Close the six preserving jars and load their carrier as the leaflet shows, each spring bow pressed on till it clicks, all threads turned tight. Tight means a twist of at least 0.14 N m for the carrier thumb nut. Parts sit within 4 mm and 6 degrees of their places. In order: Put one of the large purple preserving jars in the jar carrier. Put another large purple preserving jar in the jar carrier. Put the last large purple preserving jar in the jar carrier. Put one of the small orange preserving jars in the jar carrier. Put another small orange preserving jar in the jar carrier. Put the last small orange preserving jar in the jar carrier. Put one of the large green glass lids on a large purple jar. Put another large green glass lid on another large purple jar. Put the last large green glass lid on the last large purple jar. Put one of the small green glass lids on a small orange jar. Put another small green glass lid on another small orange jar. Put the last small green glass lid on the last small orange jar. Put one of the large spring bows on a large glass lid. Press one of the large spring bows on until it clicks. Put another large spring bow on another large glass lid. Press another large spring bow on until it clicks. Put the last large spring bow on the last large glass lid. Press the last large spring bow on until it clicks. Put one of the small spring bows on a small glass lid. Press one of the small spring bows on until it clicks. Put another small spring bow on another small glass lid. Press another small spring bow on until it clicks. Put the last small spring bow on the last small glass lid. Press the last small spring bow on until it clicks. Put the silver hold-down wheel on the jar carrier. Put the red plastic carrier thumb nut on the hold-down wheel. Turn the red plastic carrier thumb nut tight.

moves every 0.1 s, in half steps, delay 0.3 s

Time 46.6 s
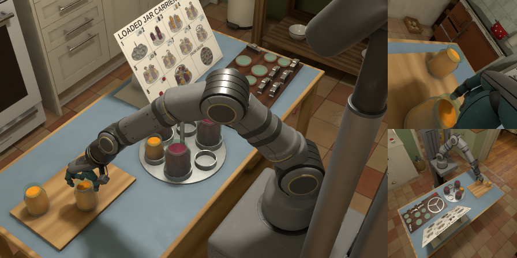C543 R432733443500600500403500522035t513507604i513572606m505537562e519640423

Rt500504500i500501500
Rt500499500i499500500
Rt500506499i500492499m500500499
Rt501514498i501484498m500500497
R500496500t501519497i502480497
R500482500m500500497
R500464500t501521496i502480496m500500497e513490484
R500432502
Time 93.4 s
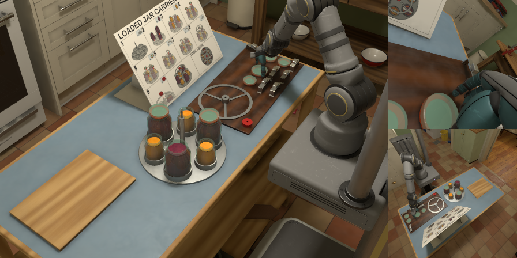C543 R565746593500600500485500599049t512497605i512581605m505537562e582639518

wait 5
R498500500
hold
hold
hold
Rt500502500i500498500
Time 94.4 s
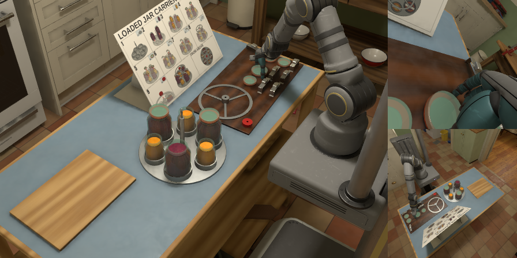C543 R565748593500600500485500599049t512497605i512581605m505537562e582640519

Rt500504500i500495500
Rt500504500
Rt500504500i500496500
Rt500504500i500496500
Ri500496500
Rt500503500i500496500
Rt500499500i500501500
Rt500503500i500496500
Rt501508500i501492500m500500497
R500498500t501511500i501489500
R500482500
R498462498t500511500i500488500m500500497
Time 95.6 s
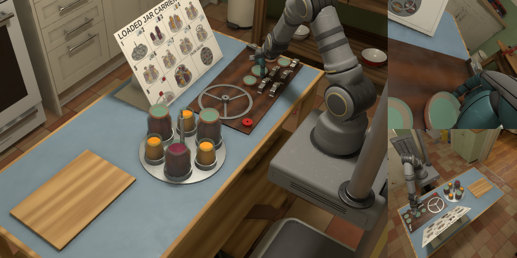C543 R565748593500600500485500599039t512503605i513574605m505537562e582640519

R492432485500496500500
R484406469500492500500m500500497
R478384454500486500500i501489499m500500497
R476370444500482500500
R475366434498476500500
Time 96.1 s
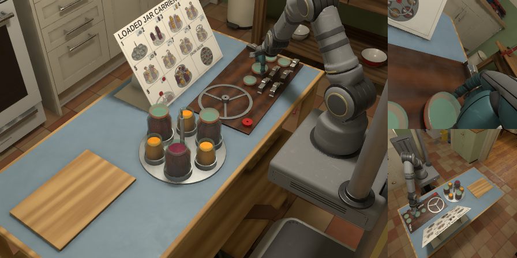C543 R564744592500600501485499599037t513504605i512572606m505537558e582638516

R476366426498474500500m500500498
R474380415498470500500
R471398405498468500500e648476443
R463424394498464500500e659492465
R455444380498460500500
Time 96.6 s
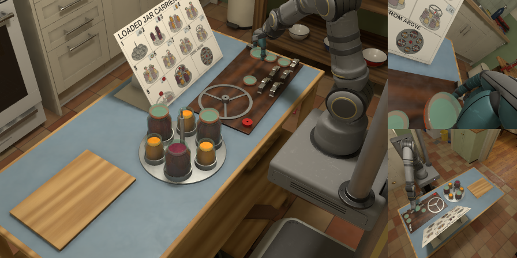C543 R560719582500600501472499596037t512504605i513571605m505537555e590627497

R448464371500458500500
R441478364500458498500
R435490363500460498500
R429496362500462500500
R425498364500466500500
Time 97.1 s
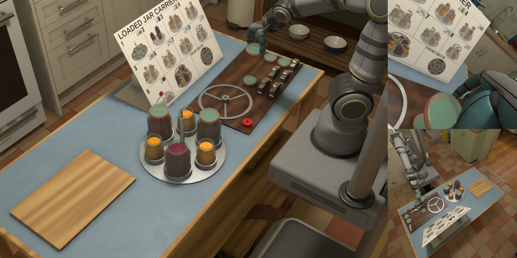C543 R553704561499600500450500587037t512504605i513572605m505537553e617625488

R421498365500470500500e502502500
R416500368498474500500
R412500372498476500500
R407500375498480500500
R403500377500484500500
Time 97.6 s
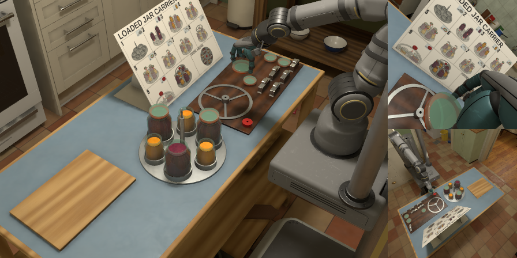C543 R539703534500600501430499572037t512504605i513572605m505537553e625626485

R401500378500486502500
R400500380498488502500
R400502380498488502500
R402502381498488502500
R404512381498486500500
